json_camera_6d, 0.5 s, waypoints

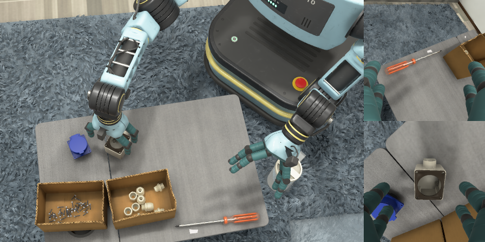R -181 41 1367, -6 41 91, 90 41 -12, 92, tips 19 -54 132, 19 54 132, -19 54 132, -19 -54 131. L 180 136 1257, -55 74 39, -83 -49 -25, 112, tips 19 66 131, 19 -66 131, -19 -66 131, -19 66 131. Camera 1632, 5 -37 -93
{"right": {"position": [-0.181, 0.041, 1.367], "rotation": [0.428, -0.812, 0.396, 0.902, 0.415, -0.123], "gripper": 0.092, "thumb": [0.019, -0.054, 0.132], "index": [0.019, 0.054, 0.132], "middle": [-0.019, 0.054, 0.132], "ring": [-0.019, -0.054, 0.131]}, "left": {"position": [0.180, 0.136, 1.257], "rotation": [-0.003, 0.463, -0.886, -0.833, -0.491, -0.254], "gripper": 0.112, "thumb": [0.019, 0.066, 0.131], "index": [0.019, -0.066, 0.131], "middle": [-0.019, -0.066, 0.131], "ring": [-0.019, 0.066, 0.131]}}

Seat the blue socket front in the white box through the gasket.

{"right": {"position": [-0.241, 0.038, 1.344], "rotation": [0.214, -0.722, 0.658, 0.969, 0.240, -0.053], "gripper": 0.076, "thumb": [0.019, -0.046, 0.131], "index": [0.019, 0.047, 0.132], "middle": [-0.019, 0.046, 0.132], "ring": [-0.019, -0.046, 0.132]}, "left": {"position": [0.179, 0.135, 1.257], "rotation": [-0.002, 0.464, -0.886, -0.833, -0.491, -0.255], "gripper": 0.112, "thumb": [0.019, 0.066, 0.131], "index": [0.019, -0.066, 0.131], "middle": [-0.019, -0.066, 0.131], "ring": [-0.019, 0.066, 0.131]}}
